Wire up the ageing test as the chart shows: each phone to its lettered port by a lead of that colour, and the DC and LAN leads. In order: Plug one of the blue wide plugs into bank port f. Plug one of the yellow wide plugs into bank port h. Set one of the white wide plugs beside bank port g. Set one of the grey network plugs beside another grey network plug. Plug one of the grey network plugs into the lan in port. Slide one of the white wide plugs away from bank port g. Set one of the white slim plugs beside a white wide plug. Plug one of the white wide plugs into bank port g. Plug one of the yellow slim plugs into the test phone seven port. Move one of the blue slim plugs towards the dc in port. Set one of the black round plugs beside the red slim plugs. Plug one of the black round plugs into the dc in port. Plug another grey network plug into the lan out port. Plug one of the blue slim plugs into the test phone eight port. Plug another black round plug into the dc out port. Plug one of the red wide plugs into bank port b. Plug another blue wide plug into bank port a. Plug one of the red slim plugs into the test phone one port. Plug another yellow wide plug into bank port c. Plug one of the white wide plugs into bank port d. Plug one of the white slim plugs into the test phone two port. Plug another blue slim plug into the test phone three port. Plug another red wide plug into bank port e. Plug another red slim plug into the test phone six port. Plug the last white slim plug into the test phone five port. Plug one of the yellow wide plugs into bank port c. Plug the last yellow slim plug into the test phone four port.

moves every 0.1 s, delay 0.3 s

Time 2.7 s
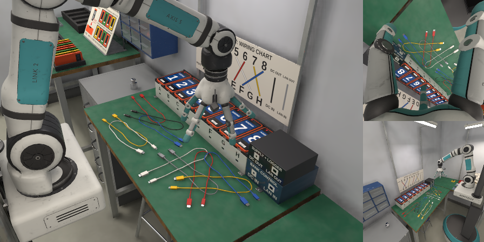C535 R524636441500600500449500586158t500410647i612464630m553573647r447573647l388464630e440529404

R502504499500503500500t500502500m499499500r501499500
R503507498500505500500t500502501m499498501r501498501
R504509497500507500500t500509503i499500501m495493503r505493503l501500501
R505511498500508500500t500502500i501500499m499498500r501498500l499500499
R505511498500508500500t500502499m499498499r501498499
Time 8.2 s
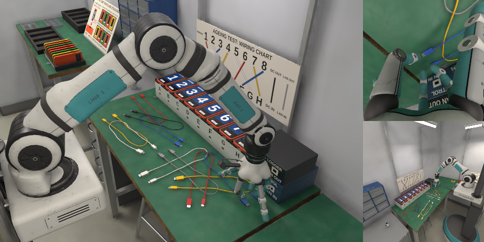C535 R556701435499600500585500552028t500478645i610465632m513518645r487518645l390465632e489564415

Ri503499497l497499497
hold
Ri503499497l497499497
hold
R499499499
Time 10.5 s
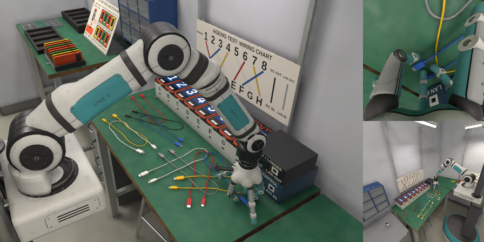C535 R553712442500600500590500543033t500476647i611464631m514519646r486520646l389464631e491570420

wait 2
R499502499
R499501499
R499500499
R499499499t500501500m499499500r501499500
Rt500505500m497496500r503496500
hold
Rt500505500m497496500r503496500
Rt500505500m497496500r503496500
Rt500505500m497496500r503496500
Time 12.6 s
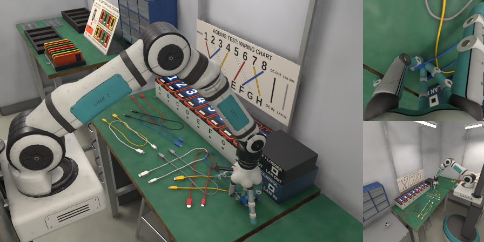C535 R553712442500600500590500543010t500487645i609464633m506508645r492513646l391464633e491570420

Rt500505497i498501501m498497499r503493497l502501501
Rt500503499i502499498m500499500r502495498l498499498
R500497499i504498496l496498496
R499494499500499500500t500504498i501499499l499499499
R497490497500496500500t500506497m498498499r503494497
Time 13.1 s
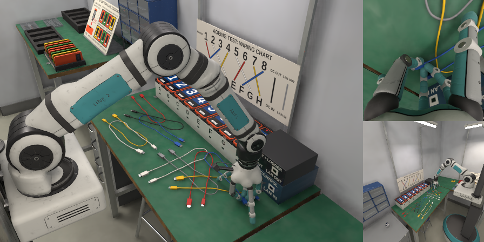C535 R553712442500600500590500543009t500488645i601467639m506508645r492513646l399467639e491570420

R494488494500491500500t500505497m498497498r503495497
R489490489500484500500t500506497i499501501m497496497r504494497l501501501
R483495485500477500500t500506497i498501501m497495497r504493496l502501501
R480499482500472500500i498501501m496495496r505492495l502501501
R481501481500472500500t500506496i498501501m495494495l502501501
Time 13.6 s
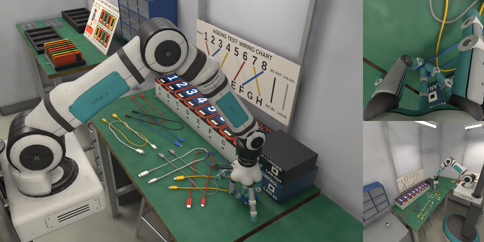C535 R552708441500600500587500549007t500489645i603466637m506509646r492512646l397466637e490567419

R484503485500477500500t500507496i498501501m495493495r506491494l502501501
R488506489500483500500t500508496i498501502m495492495r506490493l502501502
R493508494500490500500t500507496i497501502r508490493l503501502
R497508497t500508495i497501502l503501502
R499505499t500509495i497501502m496495496r510489492l503501502
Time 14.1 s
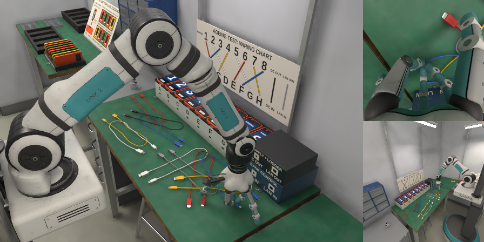C535 R543708433500600500559500581005t500492644i600467639m505508644r492512646l400467639e487561415

Ri497501502l503501502
hold
R500503499
hold
hold
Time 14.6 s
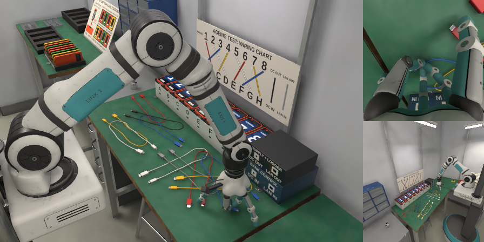C535 R541711431500600500548500588002t500493644i596469642m504506643r492511647l404469642e488562415

R499503499500500500500t500504497m498497498r505494496
Rt500499500m500499500r500499500
Rm500501500r500501500
Rm501501500r499501500
Rt500500499m501502500r499502500
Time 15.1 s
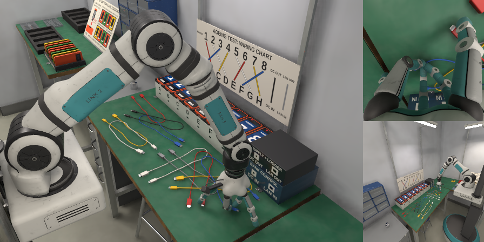C535 R541711431500600500548500588002t500493644i595469642m504506643r492511647l405469642e488562415

Rm501503501r499502500
Rt500496500i501500499m504507502r496506501l499500499
Rt500490501i509497494m508512504r495508501l491497494
Rt500488502i513496491m510514505r495508501l487496491
Rt500492502i512496491m506509503r498503500l488496491
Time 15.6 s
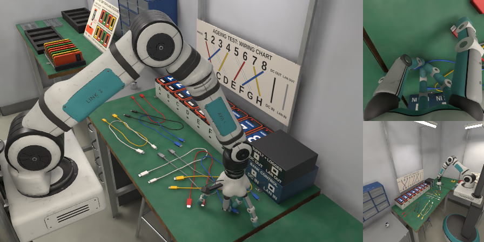C535 R541711431500600500548500588005t500490644i595469642m504505642r491511646l405469642e488563415

Rt500498501i509497492m503504502r500499500l491497492
Ri506498495m502502502r501498500l494498495
R499497500t500500501m503502502r501499500
R498493501i502499498l498499498
R496486501499499499500t500497500i501499499m503504501r499502500l499499499
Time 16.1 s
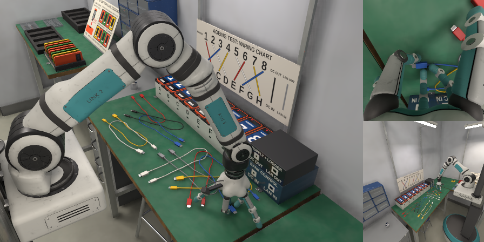C535 R541711431500600500548500588028t500478646i608465633m512517646r486519647l392465633e488563415

R495480501499497498500m501501500
R495480501497491497500m500500499
R496487500494484495500r499501500
R497494499492479493500
R498498498491475493500
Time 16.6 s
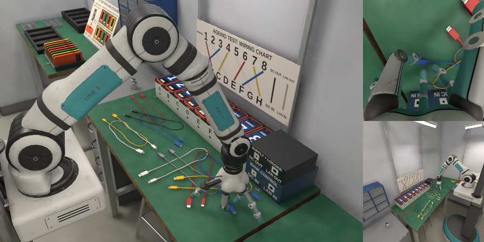C535 R539706431501600499547500588032t500476646i613463629m515520648r487519647l387463629e484558415

R499499498490473493500
R499500498488472493500
R499500499487472494500
R499500499487473495500
R499500500487473495500
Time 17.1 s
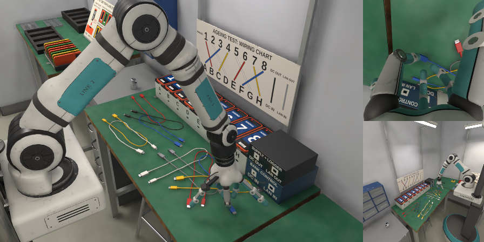C535 R539703431515598488509511599033t500476646i613463629m515520647r486520647l387463629e479554419

R498500500485473495500
R498499501484473495500
R498499502483473496500
R498500502483474496500
R498500502483476495500
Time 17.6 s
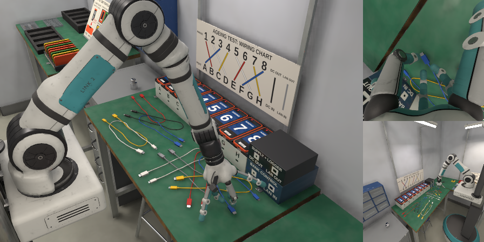C535 R539703430534591477462536585033t500476646i613463629m515520647r486520647l387463629e477555424

R497500501485480495500
R497500500489486496500
R499499500493492498500
hold
hold
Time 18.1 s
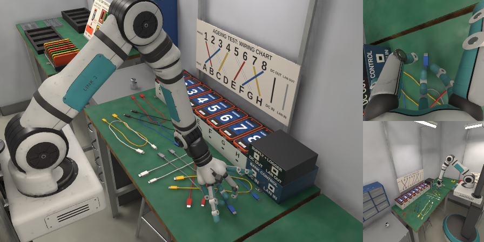C535 R538703432553580470435560546033t500476646i613463629m515520647r486520647l387463629e476557431

R499500499
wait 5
R500499498
hold
hold
hold
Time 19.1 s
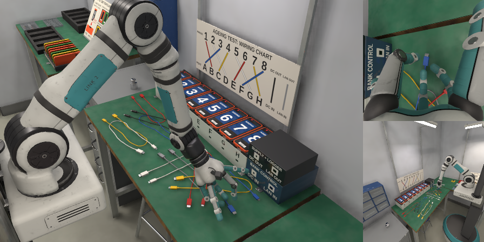C535 R538703432556577469433564537033t500476646i613463629m515520647r486520647l387463629e476558433

R500501499500506500500
R501502499500512500500
R502502500500516500500
R502502500500518500500
R502503499500518500500
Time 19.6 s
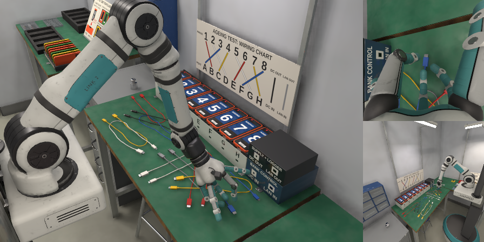C535 R538703432554577466435564541033t500476646i613463629m515520647r486520647l387463629e476559434

R502502499500518500500
R502502500500518500500
R502502500500518500500
R502503500500518500500
R502504500500517500500
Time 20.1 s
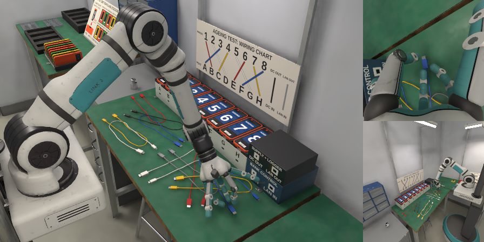C535 R539705432540577450452564560033t500476646i613463629m515520647r486520647l387463629e478564437

R500507499500511500500
R500509499t500501500m499499500r501499500
R500507499t500502499m498498499r501498499
R499505499500500500500t500505498i495502504m497496498r502498499l505502504
Rt500506497i494502505m496495497r503499499l506502505
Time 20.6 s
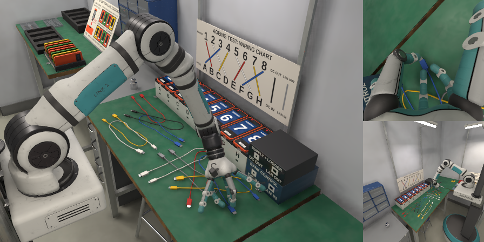C535 R539708432525576441470564570032t500476646i613463629m515520647r486518646l387463629e482571439

R499503498t500503499i494502505m498497499r501501501l506502505
Rt500503499i494502505m498498499r501501501l506502505
R499502499t500500501i494502505m499500500r500503502l506502505
R499502500t500502499i494502504m499499499r501502501l506502504
R499502500t500501500i494502504m500499500r500504502l506502504
